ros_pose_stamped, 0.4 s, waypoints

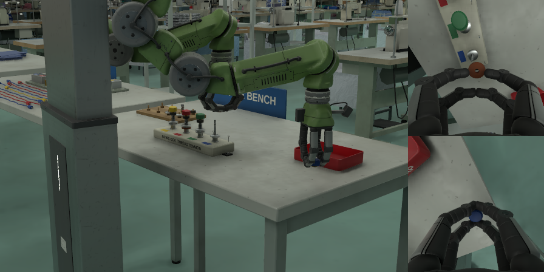R 362 -358 886, 0 -1 -100, -30 -95 1, 0, tips 19 -3 146, 18 3 147, -18 3 146, -18 -3 147. L 321 11 944, 0 -3 -100, 99 -11 0, 23, tips 18 20 131, 18 -19 131, -18 -6 127, -18 7 127. Base. Camera -567 -1415 1313, 49 84 -25, 86 -50 0
right_pose: {position: {x: 0.3615, y: -0.3581, z: 0.8861}, orientation: {x: 0.988, y: -0.152, z: 0.000, w: 0.003}}
right_gripper: {position: 0.0000}
right_thumb: {thumb_x: 0.0191, thumb_y: -0.0034, thumb_z: 0.1465}
right_index: {index_x: 0.0184, index_y: 0.0032, index_z: 0.1465}
right_middle: {middle_x: -0.0184, middle_y: 0.0028, middle_z: 0.1463}
right_ring: {ring_x: -0.0184, ring_y: -0.0033, ring_z: 0.1468}
left_pose: {position: {x: 0.3211, y: 0.0106, z: 0.9443}, orientation: {x: 0.745, y: 0.667, z: -0.008, w: 0.010}}
left_gripper: {position: 0.0230}
left_thumb: {thumb_x: 0.0184, thumb_y: 0.0203, thumb_z: 0.1315}
left_index: {index_x: 0.0184, index_y: -0.0187, index_z: 0.1313}
left_middle: {middle_x: -0.0184, middle_y: -0.0063, middle_z: 0.1267}
left_ring: {ring_x: -0.0184, ring_y: 0.0072, ring_z: 0.1266}
base: {forward: 0.0000, left: 0.0000, turn_left: 0.000}

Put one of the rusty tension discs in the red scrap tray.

right_pose: {position: {x: 0.3621, y: -0.3583, z: 0.8858}, orientation: {x: 0.988, y: -0.152, z: 0.000, w: 0.002}}
right_thumb: {thumb_x: 0.0181, thumb_y: -0.0010, thumb_z: 0.1454}
right_index: {index_x: 0.0184, index_y: -0.0004, index_z: 0.1449}
right_middle: {middle_x: -0.0184, middle_y: -0.0001, middle_z: 0.1451}
right_ring: {ring_x: -0.0184, ring_y: -0.0003, ring_z: 0.1455}
left_pose: {position: {x: 0.3625, y: -0.0243, z: 0.9519}, orientation: {x: 0.638, y: 0.768, z: -0.034, w: 0.043}}
left_gripper: {position: 0.0083}
left_thumb: {thumb_x: 0.0184, thumb_y: 0.0144, thumb_z: 0.1287}
left_index: {index_x: 0.0184, index_y: -0.0084, index_z: 0.1276}
left_middle: {middle_x: -0.0184, middle_y: -0.0081, middle_z: 0.1286}
left_ring: {ring_x: -0.0184, ring_y: 0.0089, ring_z: 0.1286}
base: {forward: -0.0003, left: 0.0000, turn_left: 0.000}
